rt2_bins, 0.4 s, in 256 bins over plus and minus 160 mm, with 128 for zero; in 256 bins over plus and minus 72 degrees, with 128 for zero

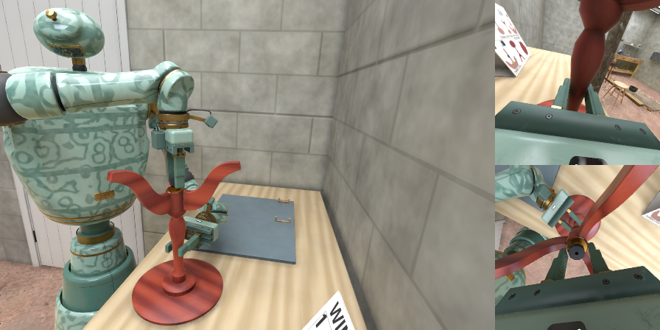R 497 49 305, 0 1 -100, 98 -20 0, 39. L 499 42 125, 37 -93 0, -93 -37 1, 27. Base. Camera 993 -247 505, -65 71 -27, 73 69 4

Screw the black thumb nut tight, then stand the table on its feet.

0 128 127 128 128 127 213 164 128 128 128 128 128 128 255 128 128 128
